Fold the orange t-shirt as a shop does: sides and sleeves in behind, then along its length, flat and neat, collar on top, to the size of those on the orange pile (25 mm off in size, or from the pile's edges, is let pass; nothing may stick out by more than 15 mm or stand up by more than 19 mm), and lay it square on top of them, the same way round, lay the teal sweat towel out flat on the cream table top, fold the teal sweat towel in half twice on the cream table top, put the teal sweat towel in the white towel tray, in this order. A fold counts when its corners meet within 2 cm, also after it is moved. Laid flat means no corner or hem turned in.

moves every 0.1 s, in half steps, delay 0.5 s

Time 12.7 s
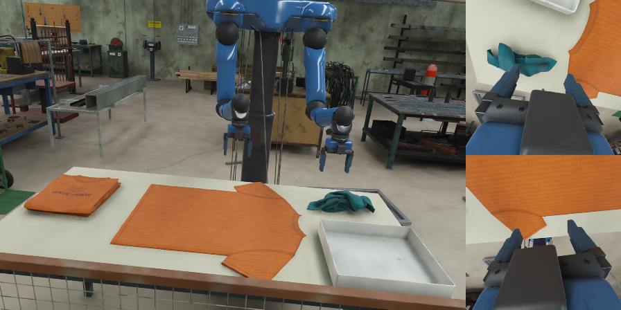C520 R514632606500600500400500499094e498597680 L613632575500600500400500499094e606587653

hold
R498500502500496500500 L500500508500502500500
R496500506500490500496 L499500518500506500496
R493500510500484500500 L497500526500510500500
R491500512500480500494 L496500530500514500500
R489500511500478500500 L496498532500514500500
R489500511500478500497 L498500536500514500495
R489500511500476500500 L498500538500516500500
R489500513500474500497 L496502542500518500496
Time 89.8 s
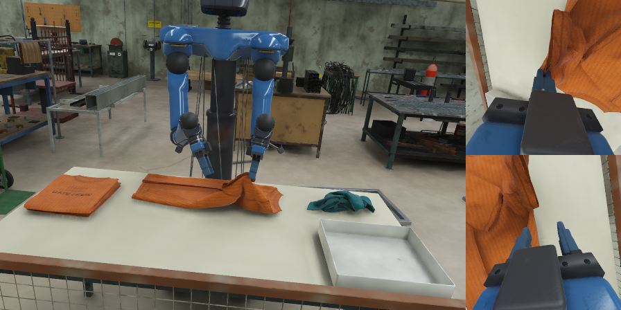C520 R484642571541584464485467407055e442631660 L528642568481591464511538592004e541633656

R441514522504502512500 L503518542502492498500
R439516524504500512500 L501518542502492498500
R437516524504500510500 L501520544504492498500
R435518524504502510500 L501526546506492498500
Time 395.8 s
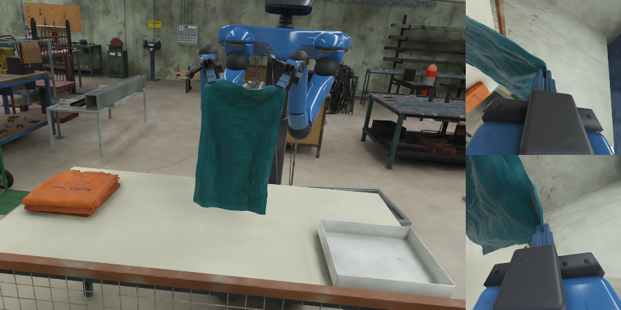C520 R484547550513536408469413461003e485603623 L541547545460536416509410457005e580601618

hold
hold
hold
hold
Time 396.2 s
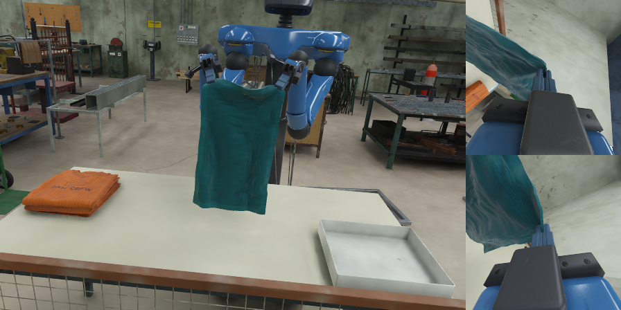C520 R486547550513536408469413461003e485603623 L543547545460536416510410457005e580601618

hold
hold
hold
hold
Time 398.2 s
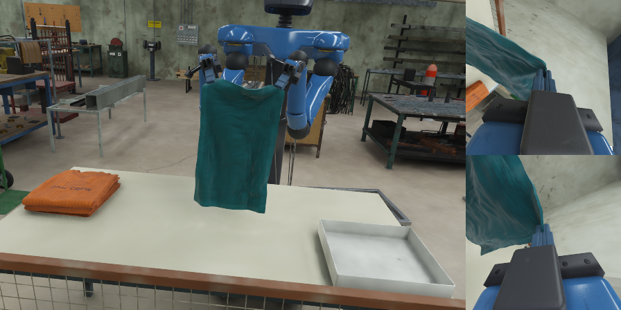C520 R485547550513536408469413461003e485603623 L542547545460536416510410457005e580601618

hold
R508500490 L508500490
R513500480500498500500 L515500479
R519500471 L521500471500498498500
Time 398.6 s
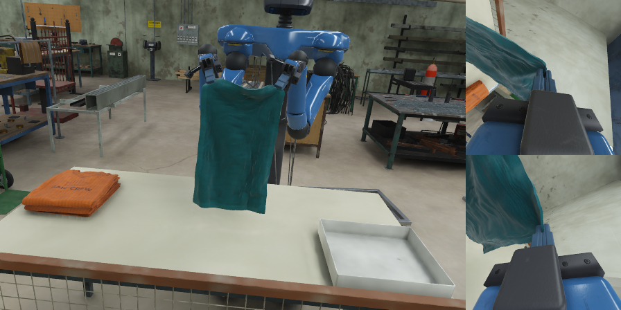C520 R485547550513536408469413461003e485603623 L542547545460536416510410457005e580601618

R523502465502496500500 L523500467
R525502461 L525502463502498498500
R523502461500496500500 L527504461
R525504459500496500500 L527504459500496498500
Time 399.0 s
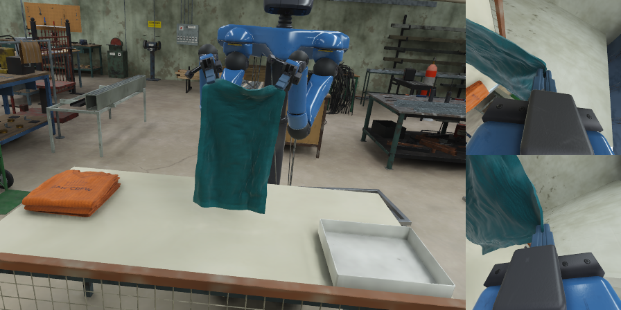C520 R486547548513536408469413461003e486603622 L543547543460536416510410457005e582600617

R526506457502496500500 L528504457
R526506453502496500500 L528506453500498498500
R526506451500496500500 L528508451500498498500
R528508451500496500500 L528510451500496498500
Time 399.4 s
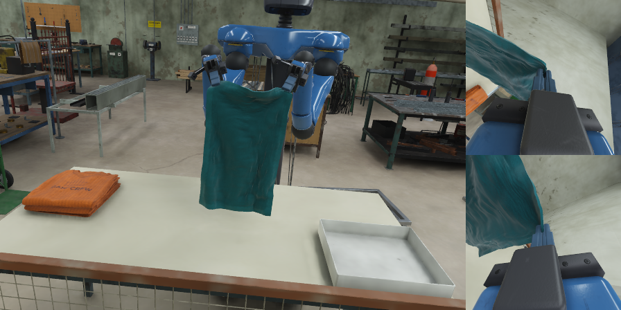C520 R491548540516537409470414459003e489601619 L549548535461538416509411456005e585599613

R526510451502496500500 L528510451502496498500
R524512451 L526510451
R522512453504498500500 L524514453504498500500
R520516455504498502500 L522518455
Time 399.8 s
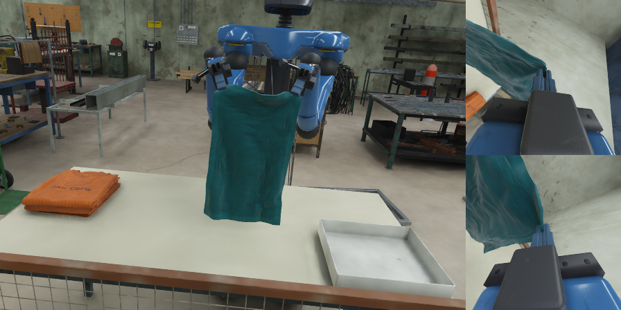C520 R497549529519538410471414458003e493599616 L555549524464538415508411456005e590597610

R518520457504500502500 L520518457504500502500
R519520459504500500500 L519522461506500502500
R517520463 L517522463
R513522468502500502500 L515520465502500500500
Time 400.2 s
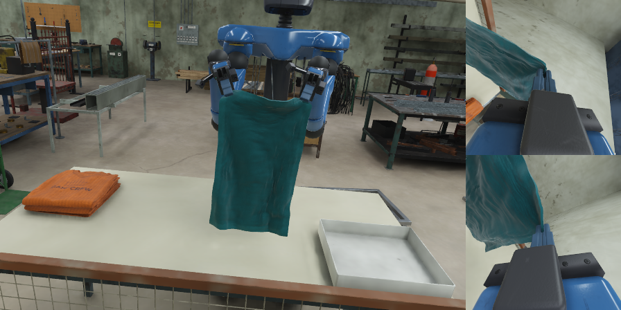C520 R503552518521540411472415455003e497596613 L560552513466541415508411454005e594594606

R511520470504500502500 L513518470504500500500
R511516474 L511516474
R509514480 L509516480502500500500
R504508490 L506508490
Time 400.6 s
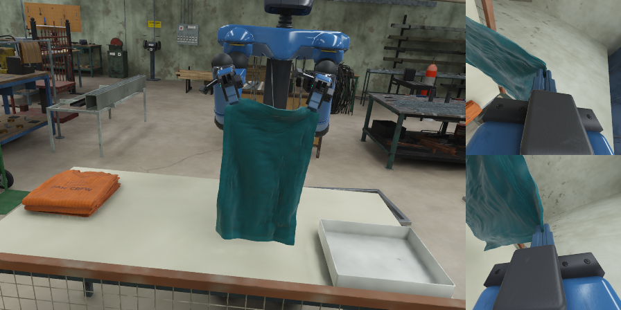C520 R507557508521543412472417453003e500593611 L565557504466543416509413451005e597592604

R500502498
L500498502
R500498502502498500500
hold
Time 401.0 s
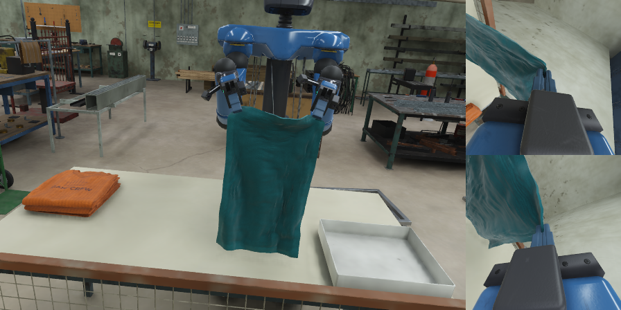C520 R509561502521545413473417451003e502591610 L567561498466545418509414449005e599591602

hold
hold
hold
R501508514502500502500 L500508512502500500500
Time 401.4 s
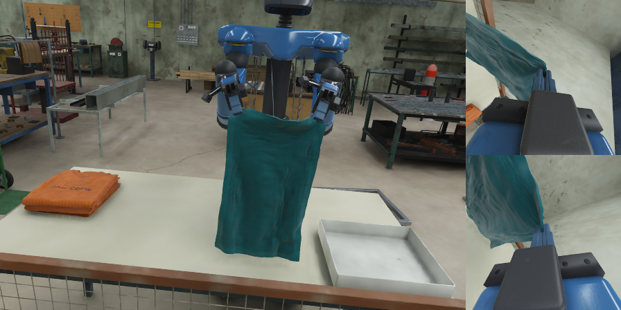C520 R509562502521545413473417451003e502591609 L567561497466545418509414449005e600591602

R501518524 L501518524504500500500
R501522530504498502500 L503522530504500498500
R501522532504498504500 L503522532504500498500
R501526534504498504500 L503526534506500498500
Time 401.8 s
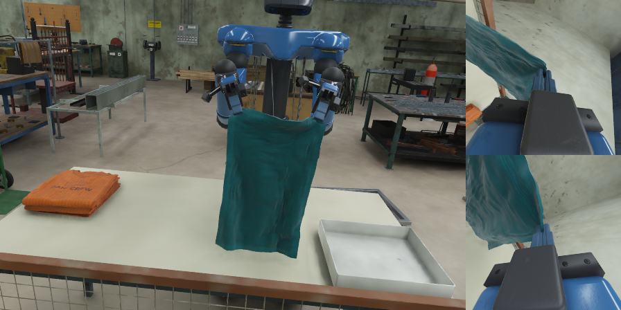C520 R509562502522545413473418450003e502591609 L567562497466545418509414449005e600591602

R503528536506498502500 L503526536506502498500
R503528538506498502500 L503528538504502498500
R502528542504498504500 L504530542504502498500
R502530546506496504500 L504530546506502498500
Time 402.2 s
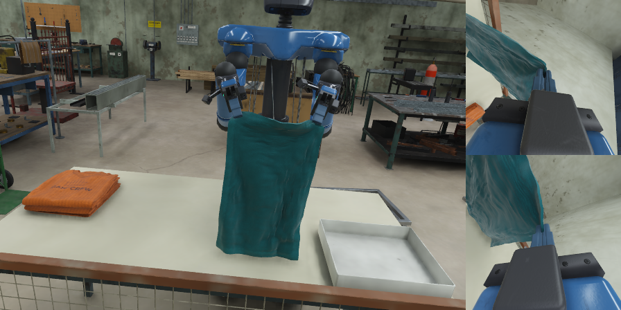C520 R509566507521548415475418448003e502596613 L568566503466548419508416447005e600595605

R504530548506496504500 L504530548506502496500
R504532548506496506500 L504532548506502496500
R504536550506496506500 L504534550506502496500
R504538552506496504500 L506536552506502496500
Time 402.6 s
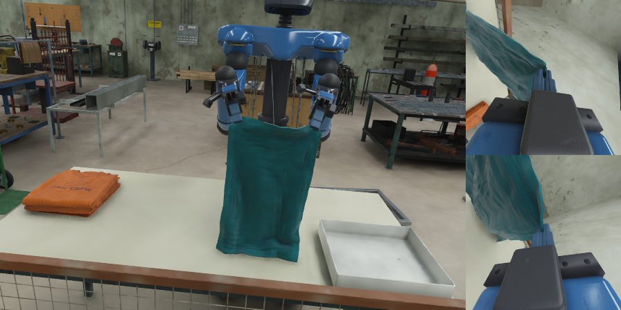C520 R510573516521551417477420445003e502602618 L569573511466551421506418444005e601602611

R502540554506498504500 L506540552506502496500
R502542554508496506500 L506542554506504494500
R504542554508496506500 L504542554506504494500
R504544554508496506500 L504546554508504494500
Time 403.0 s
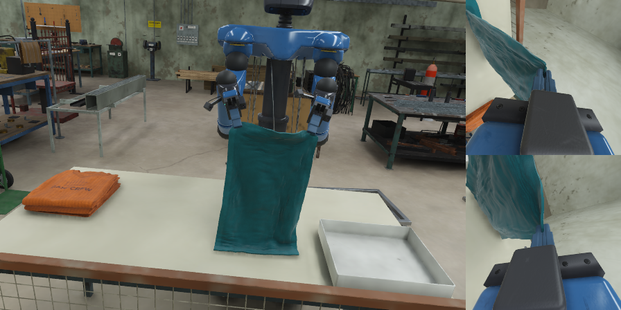C520 R511580526522555420481421441003e503609625 L569580522466555424503420440005e601608617

R504548556508496506500 L504546556508504494500
R504550556508496506500 L504548556508504494500
R504548556508496506500 L504550556506504494500
R504548558508496504500 L506550558506504494500
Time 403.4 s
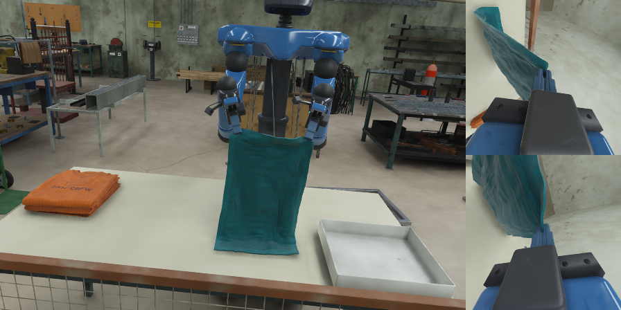C520 R511589538522560423486424437003e503616634 L571589534467560427498422437005e603615626

R504550558508496506500 L506550558508504494500
R504552558508494506500 L504550558508504492500
R504552558508494506500 L504550558506506492500
R504552556508492508500 L504550556506508492500
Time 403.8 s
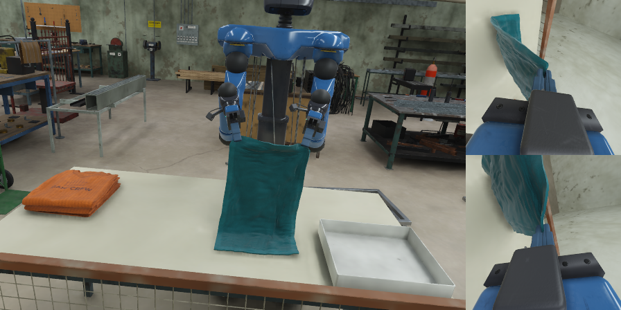C520 R512600551521565427490427432003e505622645 L572600546468565431493426433005e605622637

R504550556506492508500 L504550556506508492500
R504550556506492508500 L506552556506508492500
R504550556506492508500 L506552556506508492500
R504550556506492508500 L504550556506508492500
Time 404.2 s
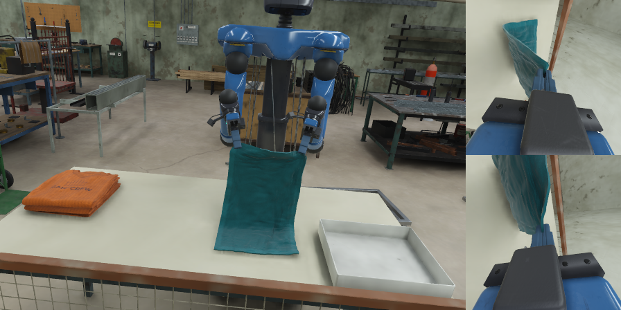C520 R513611563521570432496431428003e506628659 L573611559469570435486430430005e608627650

R504550554508492508500 L504548554506508492500
R504548552508492508500 L504548552506506492500
R504546552506492506500 L504548552506506494500
R504546550506492506500 L504546550506508494500
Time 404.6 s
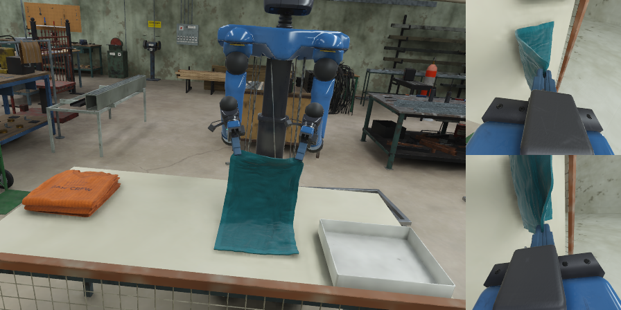C520 R514621574521574436503434425003e507630670 L574621570470574440479433429005e611630661

R504546550506492508500 L504544550506510492500
R504544548506492506500 L504544548506510492500
R504542546506492506500 L504542546506510494500
R504540544508492506500 L504540544506510494500
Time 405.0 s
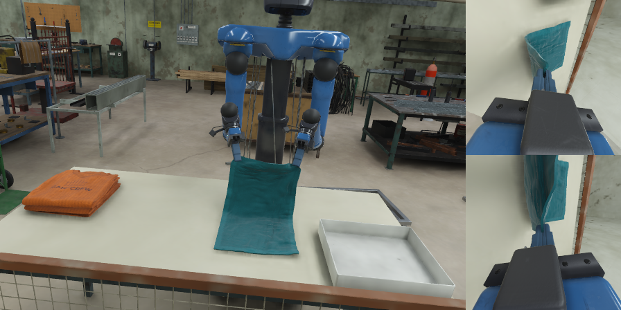C520 R515634587521578441512438422003e509631689 L575634583471578445470438427005e616631677

R504540542508492506500 L504538542504508494500
R501538540506492506500 L503538540504508494500
R501536538504492504500 L503536538506508494500
R503534536506494504500 L503532536506508494500
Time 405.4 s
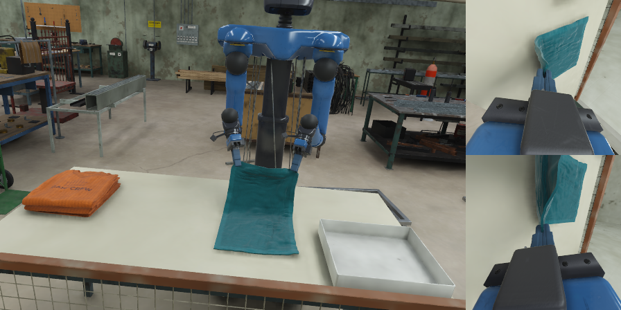C520 R515642597520581445518442421003e510630699 L575642592472582450463442427005e620631686

R503532534506494504500 L503532534504508494500
R501528532506494504500 L503530532504508496500
R501526530504494504500 L503528530504506496500
R503524528504494504500 L503524526504506496500
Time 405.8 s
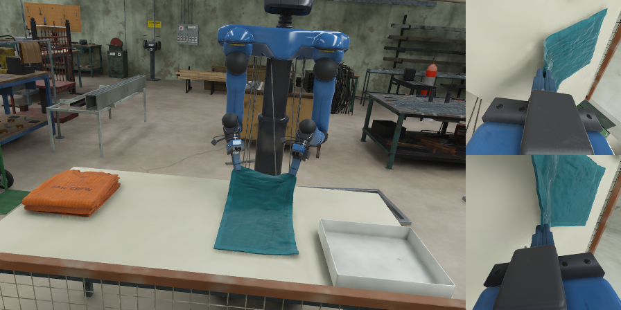C520 R516652607520585451526447419003e511627711 L576652602473585455454448428005e626629696

R503522524504496504500 L501520524502506496500
R500512512 L501512514
hold
L500500500
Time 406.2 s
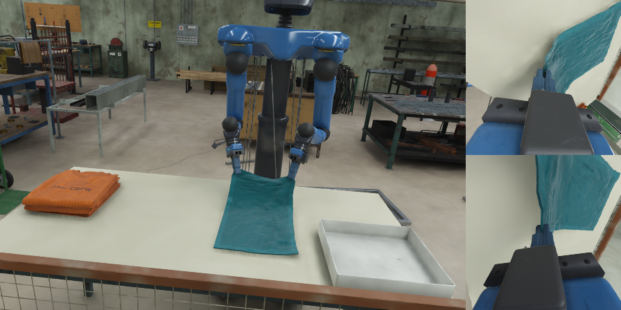C520 R516658613520587455530451418003e511626716 L577658609473587459449451429005e629627700

R500500500
hold
hold
hold
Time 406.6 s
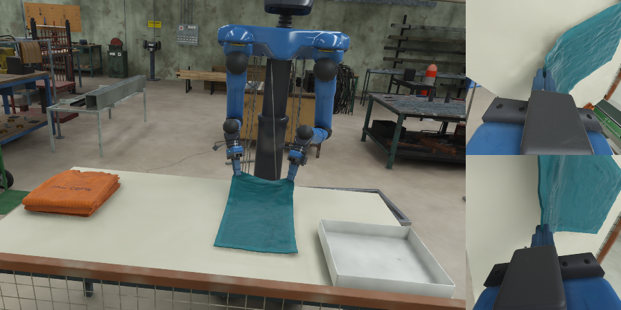C520 R517661617519588457533453418003e511624721 L577661613474588460446453430005e632626704

hold
R498506508502498502500 L500506506502502498500
R497512516502496502500 L499512514502504498500
R497516520504496502500 L499516522504504498500
R497518524504496502500 L499518526504506496500
R495522528504496502500 L499522526504506496500
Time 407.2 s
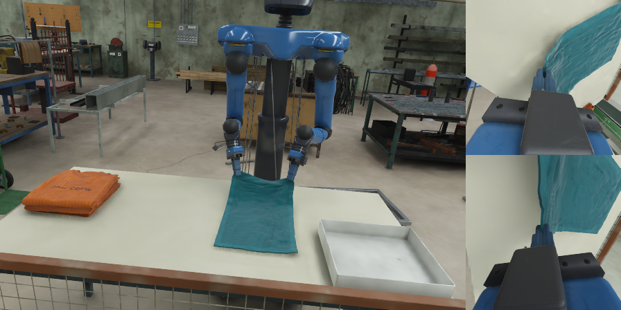C520 R517662617519588457533453418003e511624721 L577661613474588460446453430005e632626703

R495524528506496504500 L499524528504506496500
R495526530506496504500 L499526530504508496500
R495526532506496504500 L499526532504508496500
R495528532506496502500 L499526532504508496500
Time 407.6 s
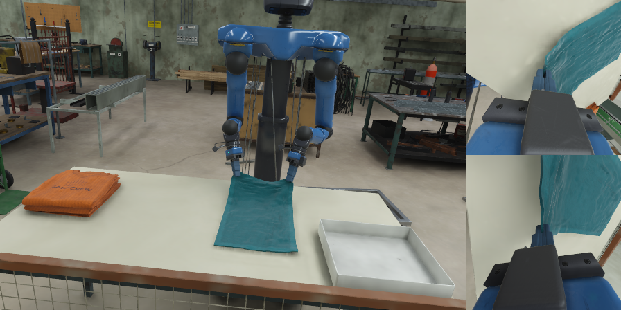C520 R516665621519589460536455418003e512622724 L577665617475590463442456431005e634625705

R495528532506494502500 L499528530506508496500
R495528530506494502500 L499528530506508496500
R497526528506494502500 L499526528506508496500
R497524524506496502500 L501524526506508498500
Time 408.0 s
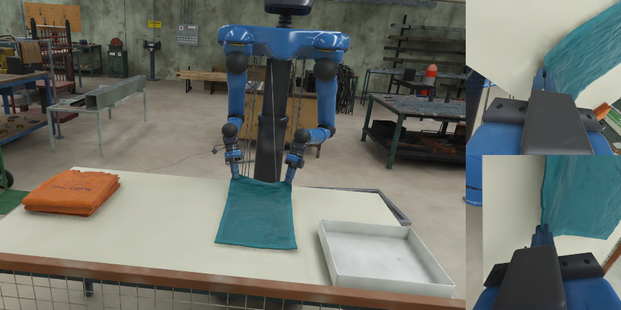C520 R515670627519591463539459418003e513621727 L577670623476591467438459433005e637624706

R497522522506496502500 L501522522504508498500
R499520520506496502500 L501520520504506498500
R499514516504496502500 L501516516504504498500
R498508510 L500508508
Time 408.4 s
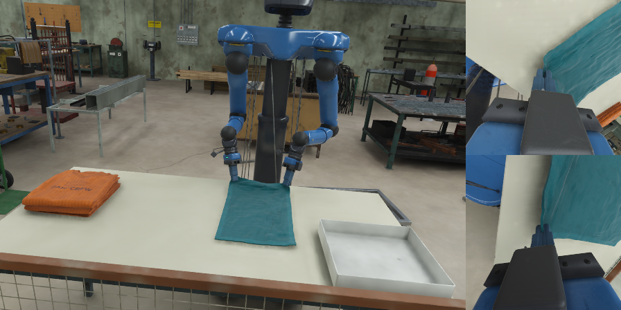C520 R514677635519593469543463418003e516618732 L576677630477593472432464436005e642622706

L500502502500502500500
hold
hold
hold
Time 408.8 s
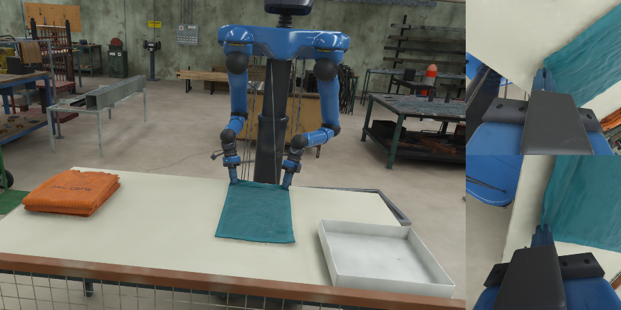C520 R514681638519594472545467417003e517617733 L576681634477594476429467438005e644622707

hold
hold
R498500500
hold
R498500500
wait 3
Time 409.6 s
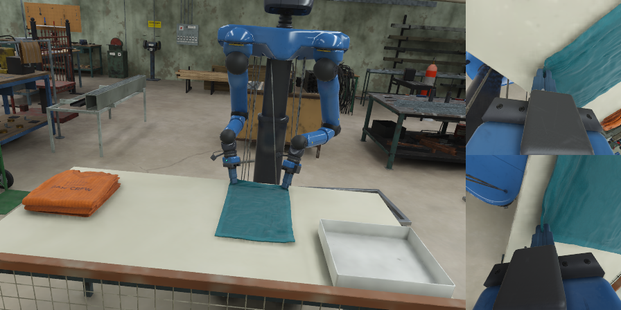C520 R514682639519594473546467418003e518617733 L576681635477594476428467438005e644621707

R496498504504504506519 L504500504506496498517
R492498510508506512539 L508500508514494493537
R491498516515504513500 L512498512516496487500
R491498516518502513540 L515498513515500485540
R491500516518500511533 L515500513513500485533
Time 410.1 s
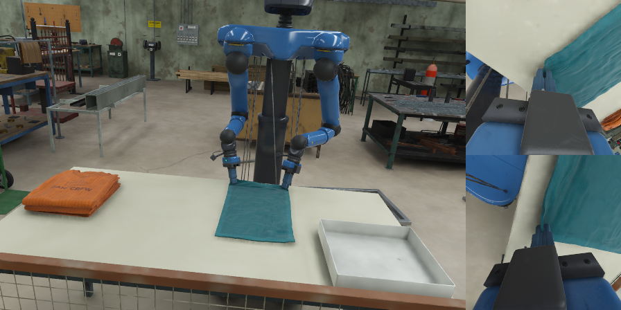C520 R514682639519594473546467418003e518617733 L576681635477594476428467438005e644621707

R491502518516500509500 L517502513513500485500
R491502518512500506500 L517502513512500488500
R491502518510500504500 L515502513508500492500
R491502518 L515502515
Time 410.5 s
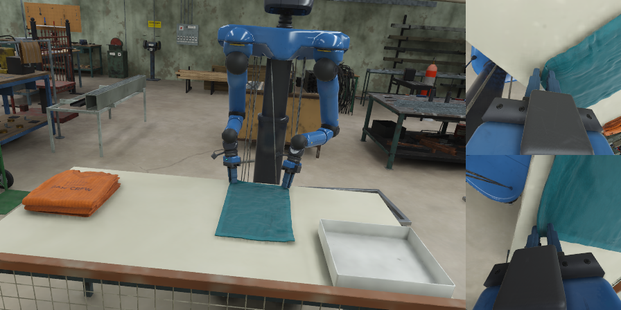C520 R512681641512597478545475414025e513617733 L578681636482597483429475434025e642623705

R493498518 L515498513
R493486516498500500500 L512486512498500502500
R494474510496500500497 L508474508496500504500
R500458502494500498500 L500458502496500504500
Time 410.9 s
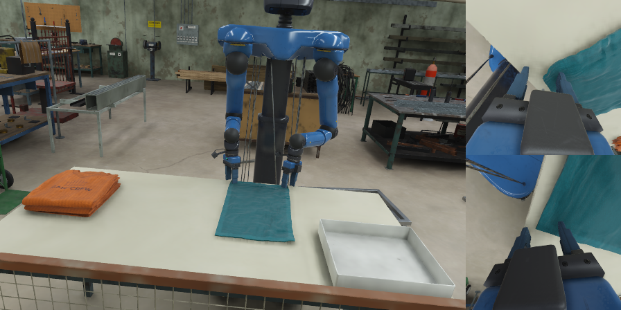C520 R510682646505599491546489412058e510619731 L582682639493600493427490432058e640624703

R504450494494500496500 L496450496496500504500
R502468494 L496468496496500504500
L498490498
hold
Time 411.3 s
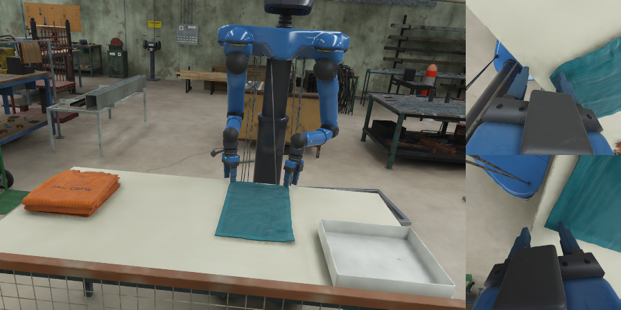C520 R508680649504600491546490412058e513617734 L585680642493600493427490433058e643622706

hold
hold
hold
hold
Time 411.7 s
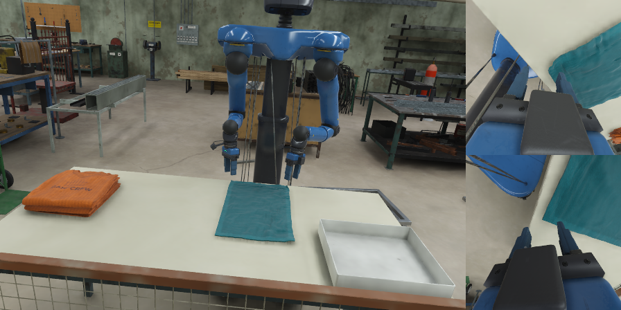C520 R508672649506599488546486412055e514616735 L584672642489599490427486433058e643622707

hold
L498500498
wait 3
L494500494502500498489
L485502487504500496476
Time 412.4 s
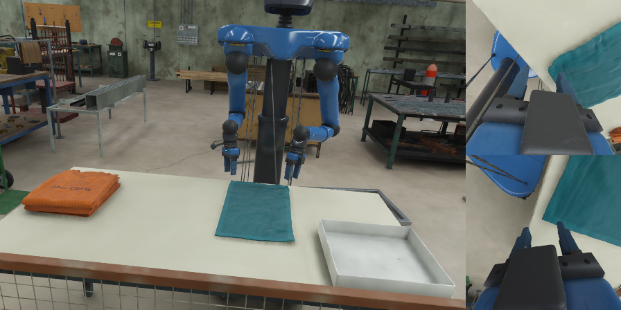C520 R508672648506599488546487412055e514616735 L584672642489599490427486433058e643622707

L479502481506500494500
L477504481506500494460
L477506481506500494500
L481510483508500492468
L485512487508500492500
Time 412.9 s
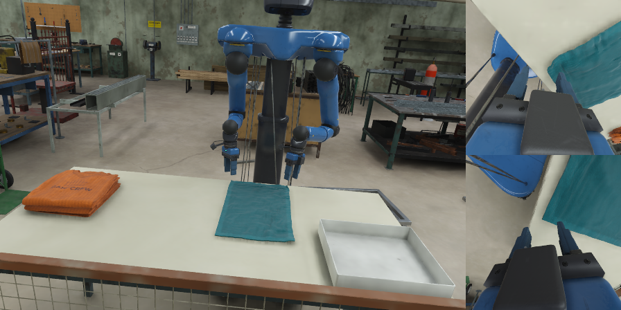C520 R509672649506599488546487412055e514616735 L583672641490599491427486433058e642622706

L490514492508500494500
L494520496504500496500
L496526496
L500528498
